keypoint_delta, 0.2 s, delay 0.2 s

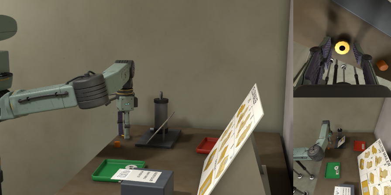R -83 470 1697, 0 100 0, 25 0 -97, 47. Base. Camera 1313, 0 19 98, 100 0 0

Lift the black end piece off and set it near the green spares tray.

R500487500501500500501500500
